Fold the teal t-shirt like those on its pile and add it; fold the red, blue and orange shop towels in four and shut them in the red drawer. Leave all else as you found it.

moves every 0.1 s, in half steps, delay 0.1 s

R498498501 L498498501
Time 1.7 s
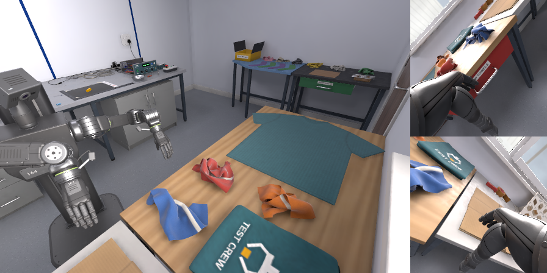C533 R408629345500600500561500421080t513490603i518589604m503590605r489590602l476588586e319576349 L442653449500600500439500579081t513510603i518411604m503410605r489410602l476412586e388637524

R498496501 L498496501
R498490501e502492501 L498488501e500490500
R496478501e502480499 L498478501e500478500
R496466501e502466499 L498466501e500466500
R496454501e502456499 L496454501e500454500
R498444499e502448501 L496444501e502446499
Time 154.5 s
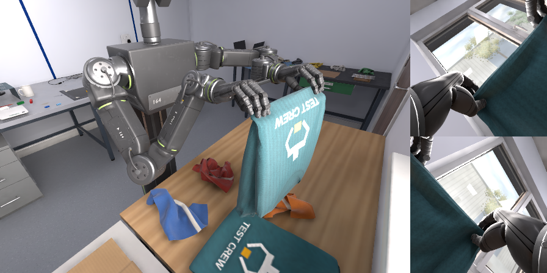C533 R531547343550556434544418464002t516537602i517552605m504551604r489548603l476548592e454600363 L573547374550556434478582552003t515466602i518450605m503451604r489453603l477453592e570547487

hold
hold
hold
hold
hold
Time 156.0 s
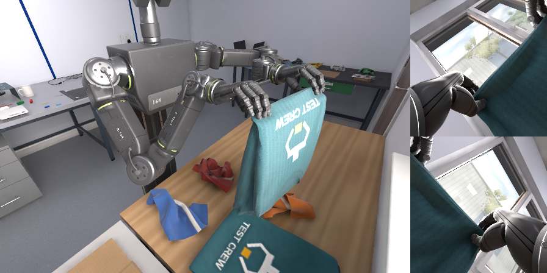C533 R532548342550556434544418464002t516537602i517552605m504551604r489548603l476548592e454600363 L573548373550556434478582553003t515466602i518450605m503451604r489453603l477453592e570547487

hold
hold
hold
hold
hold
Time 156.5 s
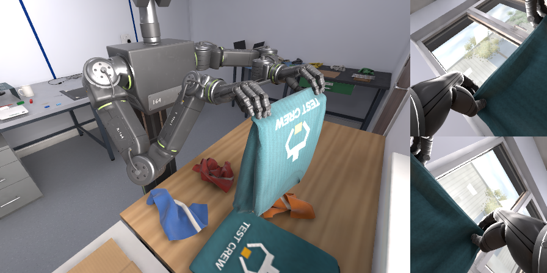C533 R532548342550556434544418464002t516537602i517552605m504551604r489548603l476548592e454600363 L573548373550556434478582553003t515466602i518450605m503451604r489453603l477453592e570547487

hold
hold
hold
hold
hold
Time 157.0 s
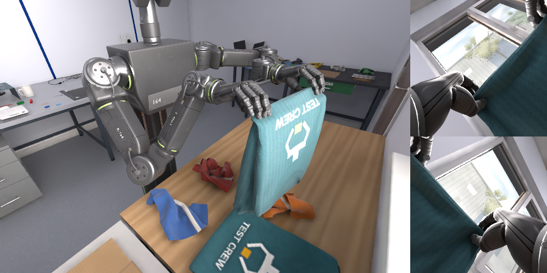C533 R532548342550556434544418464002t516537602i517552605m504551604r489548603l476548592e454600363 L573548373550556434478582553003t515466602i518450605m503451604r489453603l477453592e570547487

hold
R493500476501496499500 L489498480501496499500
R490500453501494499500 L482498462501494499500
R487500434503490497500 L476500445503492497500
R486500429503490497500 L475500441503490497500
R486500432501490496500 L475500443503490497500
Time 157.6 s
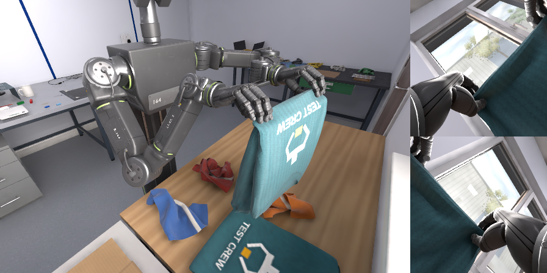C533 R531548336552556436545418465002t516537602i517552605m504551604r489548603l476548592e450600359 L572548368552556436477582553003t514466602i518450605m503451604r489453603l477453592e571548479

R486500435501490496500 L476500448501488496500
R489502438501490496500 L479502450501490496500e496500425
R490502439504490496500 L482504450501490496500
R492504441504490496500 L482504450503490497500
R493504442503490497500 L483504452503490497500
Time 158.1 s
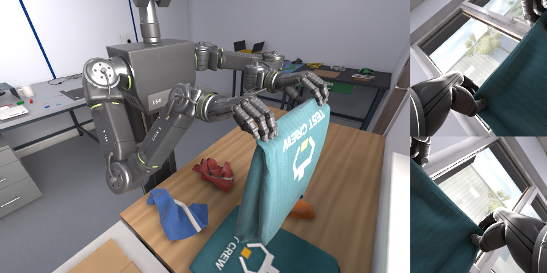C533 R529549321559556442546418467002t516537602i517552605m504551604r489548603l476548592e441598351 L568549355559556441475581552003t514466602i518450605m503451604r489453603l477453592e570549460

R493504445501490496500 L485504456503490497500
R494504446501490496500 L486504458503490497500
R497506449501492499500e469480472 L489506460501492499500
R500508452500494503500 L492510460501494501500
R500512455499496504500 L493512462499496504500
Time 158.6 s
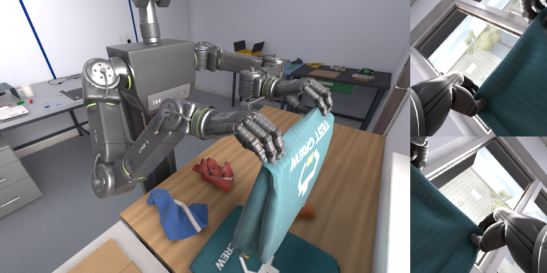C533 R529550310563556447546417468002t516537602i517552605m504551604r489548603l476548592e435596346 L565550346563556447472581552003t514466602i518450605m503451604r489453603l477453592e567550449

R501514456499496504500 L494516463500496506500
R501518456499498504500 L496518465
R503522458500498506500 L494522466499498504500
R503526458500498506500 L496524467497498506500
R503526460500498506500 L497526469499498507500e483510469
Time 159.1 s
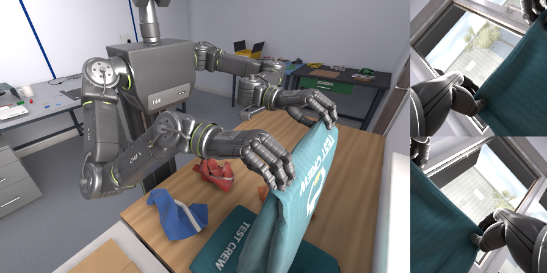C533 R530554299562559448551419470002t516537602i517552605m504551604r489548603l476548592e431591341 L564554337563558448468580551003t514466602i518450605m503451604r489453603l477453592e563553440

R504528462499496504500 L500530469500498506500e483508469
R506530463499496504500 L499530470500498506500
R507532465499498504500 L501532473499496504500
R509532469500498506500 L503530475499496504500
R506522480 L503522483499498504500
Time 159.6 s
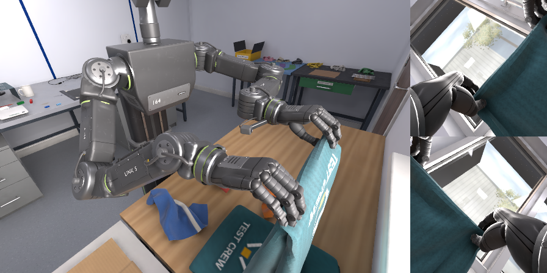C533 R531561291562560449554421471002t516537602i517552605m504551604r489548603l476548592e429590339 L564561331561561449464578550003t514466602i518450605m503451604r489453603l477453592e560554435

hold
L499502501
hold
hold
hold
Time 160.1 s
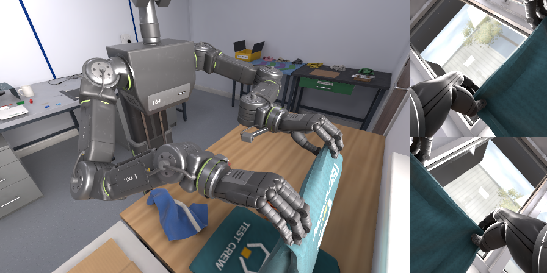C533 R532564288561562450556422472002t516537602i517552605m504551604r489548603l476548592e429589338 L565564328560562450462578550003t514466602i518450605m503451604r489453603l477453592e559556433

R499498501
hold
R500496503 L503498506
R501496504
hold
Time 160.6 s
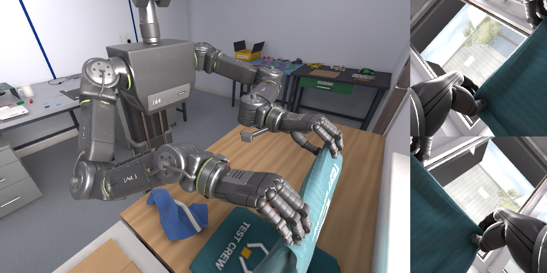C533 R532564288561562450556422471002t516537602i517552605m504551604r489548603l476548592e429589338 L565564328560562450462578550003t514466602i518450605m503451604r489453603l477453592e559556433

hold
hold
hold
hold
hold
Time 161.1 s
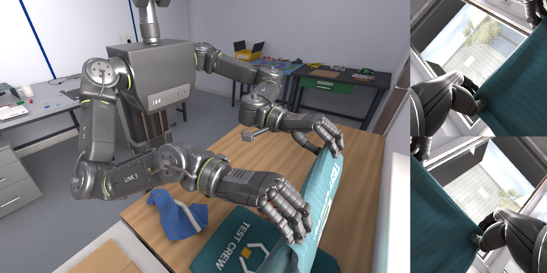C533 R532564288561562450556422471002t516537602i517552605m504551604r489548603l476548592e429589338 L565564328560562450462578550003t514466602i518450605m503451604r489453603l477453592e559556433

R499498504
hold
hold
hold
hold
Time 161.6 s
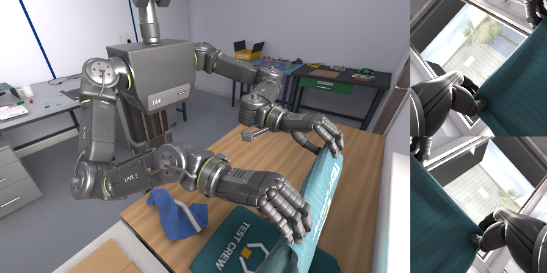C533 R532564288561562450556422471002t516537602i517552605m504551604r489548603l476548592e429589338 L565564328560562450462578550003t514466602i518450605m503451604r489453603l477453592e559556433

hold
hold
hold
hold
hold
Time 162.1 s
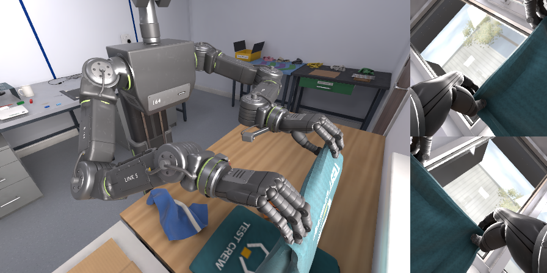C533 R532564288561562450556422471002t516537602i517552605m504551604r489548603l476548592e429589338 L565564328560562450462578550003t514466602i518450605m503451604r489453603l477453592e559556433

hold
hold
hold
R533502470 L534502472
R568508438 L569508439e477490463
R598512414 L598512414e463486443
